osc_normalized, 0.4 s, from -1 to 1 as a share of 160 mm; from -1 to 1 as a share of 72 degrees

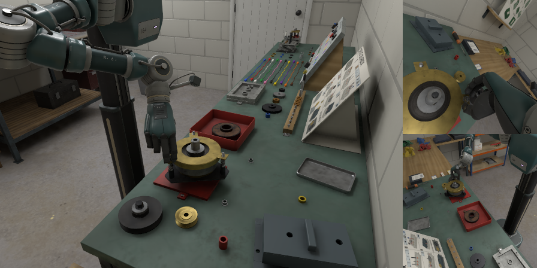R 379 -345 122, -1 0 -100, 55 -83 -1, 21, tips 15 28 124, 24 65 125, 6 65 125, -10 40 65, -21 39 58. Base. Camera 713 -848 534, -37 78 -51, 91 42 -2

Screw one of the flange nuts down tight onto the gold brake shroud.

[-0.006, -0.001, 0.003, 0.000, -0.002, 0.602, 0.56, 0.000, 0.000, 0.000, 0.000, 0.000, 0.000, 0.000, 0.000, 0.000, 0.000, 0.000, 0.000, -0.001, -0.003, 0.006, 0.000, 0.000, 0.000]
